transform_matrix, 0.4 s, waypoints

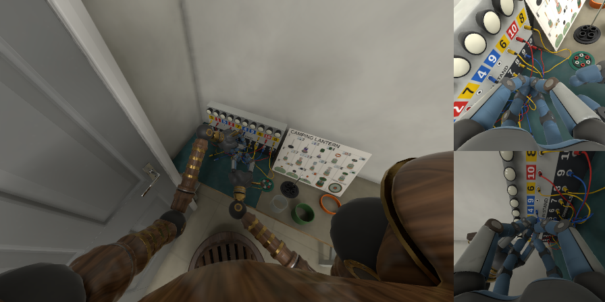R 542 -187 194, 95 -33 0, 23 67 -71, 36, tips 0 -28 179, 28 0 179, 0 28 179, -28 0 179. L 635 -208 183, 11 -74 -66, -85 -41 33, 0, tips 0 10 180, 11 1 180, 1 -8 180, -12 -3 181. Base. Head -10 54. Camera 106 -15 904, 57 -11 -81, -18 -98 0
right matrix: -0.229 0.232 0.946 0.542 -0.671 0.666 -0.325 -0.187 -0.706 -0.709 0.003 0.194; gripper: 0.036; thumb: 0.000 -0.028 0.179; index: 0.028 0.000 0.179; middle: 0.000 0.028 0.179; ring: -0.028 0.000 0.179
left matrix: 0.517 -0.850 0.105 0.635 -0.530 -0.414 -0.740 -0.208 0.672 0.327 -0.664 0.183; gripper: 0.000; thumb: 0.000 0.010 0.180; index: 0.011 0.001 0.180; middle: 0.001 -0.008 0.180; ring: -0.012 -0.003 0.181
base: 0.000 0.000 0.000
head: -0.183 0.948

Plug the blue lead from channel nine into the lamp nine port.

right matrix: -0.216 0.275 0.937 0.561 -0.670 0.656 -0.347 -0.192 -0.710 -0.703 0.042 0.187; gripper: 0.035; thumb: 0.000 -0.027 0.179; middle: 0.000 0.027 0.179; ring: -0.027 0.000 0.179
left matrix: 0.516 -0.850 0.105 0.635 -0.531 -0.414 -0.740 -0.208 0.672 0.326 -0.665 0.183; thumb: 0.000 -0.009 0.169; index: -0.016 0.000 0.163; middle: 0.000 0.016 0.163; ring: 0.015 0.000 0.163
head: -0.182 0.947
